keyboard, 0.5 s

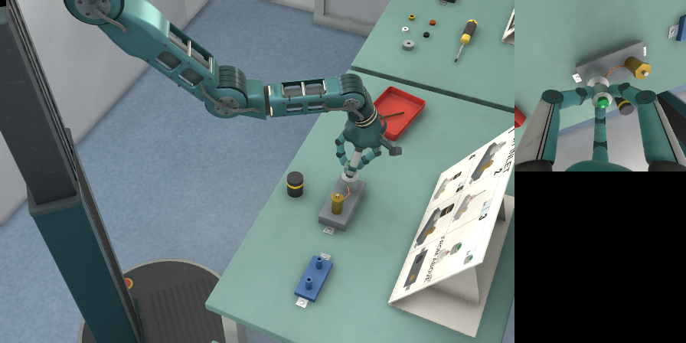R 175 1164 1049, -20 98 -5, -95 -20 -24, 25, tips 0 -20 151, 19 11 152, -18 10 152. Base. Camera 1272, -4 75 67, 100 5 0

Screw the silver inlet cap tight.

> s1 z5 thumb 0 -25 12 index 34 20 22 middle -35 19 24
